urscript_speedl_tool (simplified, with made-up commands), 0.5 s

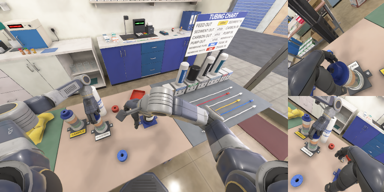R -60 401 243, -16 98 -9, -52 -1 85, 83, tips 15 -2 125, 23 96 125, 6 96 125, -10 40 66, -21 39 60. L -329 548 342, -1 100 -1, -42 0 91, 76, tips 15 -1 125, 24 -92 126, 6 -92 126, -10 -41 58, -22 -41 52. Base. Head 0 46. Camera 1592, 0 72 70, 100 0 0

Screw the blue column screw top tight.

right: speedl(in_tool([0.001, 0.000, 0.000, 0.00, 0.00, 0.00]), a=5)
right: rq_move(34)
right: set_thumb([0.000, 0.000, 0.000])
right: set_index([0.000, 0.000, 0.000])
right: set_middle([0.000, 0.000, 0.000])
right: set_ring([0.000, 0.000, 0.000])
right: set_little([0.000, 0.000, 0.000])
left: speedl(in_tool([0.002, -0.001, 0.000, 0.00, -0.01, -1.91]), a=5)
left: rq_move(46)
left: set_thumb([0.000, 0.000, 0.000])
left: set_index([0.000, 0.000, 0.000])
left: set_middle([0.000, 0.000, 0.000])
left: set_ring([0.000, 0.002, 0.010])
left: set_little([0.001, 0.004, 0.005])
set_base([0.000, 0.000, 0.000])
set_head([0.00, 0.00])
